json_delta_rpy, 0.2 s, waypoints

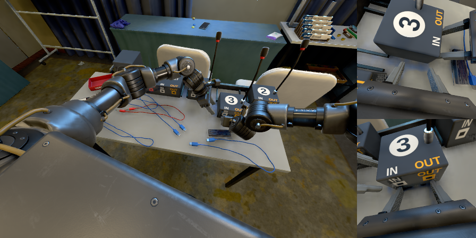R 606 -51 22, 68 15 -71, 22 -98 0, 69. L 636 53 37, 13 -57 -81, -97 -23 0, 60. Base. Head 24 54. Camera 116 29 605, 54 23 -81, 40 -92 0

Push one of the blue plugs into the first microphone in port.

{"right": {"position": {"x": 22.1, "y": 4.1, "z": 0.8}, "rotation": {"roll": 0.1, "pitch": -0.3, "yaw": 0.0}}, "left": {"position": {"x": -4.5, "y": 15.6, "z": 12.9}, "rotation": {"roll": -0.4, "pitch": -0.3, "yaw": 0.5}, "grip": 0.29}, "base": {"forward": 0.0, "left": 0.0, "turn_left": 0.1}}
